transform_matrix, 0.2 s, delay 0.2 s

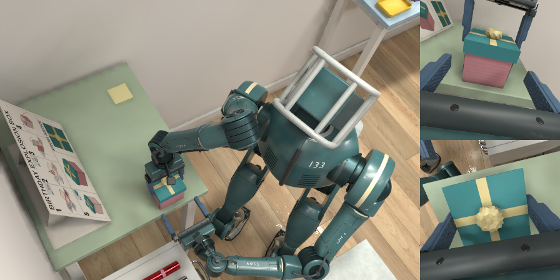R 312 -316 882, 8 15 -99, 90 -44 1, 97. L 355 -231 867, -44 -90 -3, -90 44 0, 110. Base. Camera 852 41 2285, -47 -20 -86, -53 84 9
right matrix: 0.435 0.897 0.082 0.312 0.884 -0.443 0.150 -0.316 0.171 0.007 -0.985 0.882; gripper: 0.097
left matrix: -0.012 -0.897 -0.441 0.355 -0.028 0.441 -0.897 -0.231 1.000 0.001 -0.030 0.867; gripper: 0.110
base: 0.000 0.000 0.000

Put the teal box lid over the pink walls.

right matrix: 0.435 0.897 0.083 0.311 0.884 -0.443 0.150 -0.317 0.171 0.008 -0.985 0.882; gripper: 0.110
left matrix: -0.012 -0.897 -0.441 0.355 -0.028 0.441 -0.897 -0.231 1.000 0.002 -0.030 0.867
